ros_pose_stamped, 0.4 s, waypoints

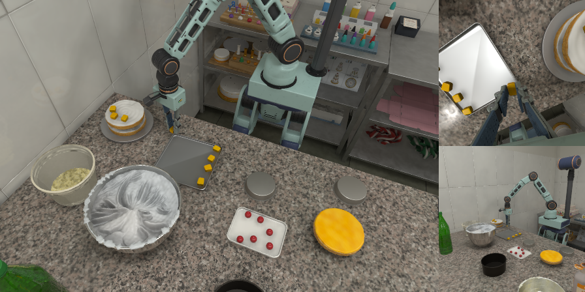R 401 -297 948, 0 0 -100, -24 -97 0, 19. Base. Camera 1096 137 1784, -61 -22 -76, -37 93 3
pose: {position: {x: 0.4014, y: -0.2966, z: 0.9483}, orientation: {x: -0.993, y: 0.121, z: 0.001, w: 0.001}}
gripper: {position: 0.0195}
base: {forward: 0.0000, left: 0.0000, turn_left: 0.000}

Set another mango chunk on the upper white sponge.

pose: {position: {x: 0.3985, y: -0.4035, z: 0.9844}, orientation: {x: -0.989, y: 0.149, z: 0.002, w: 0.002}}
gripper: {position: 0.0179}
base: {forward: 0.0000, left: 0.0001, turn_left: 0.000}
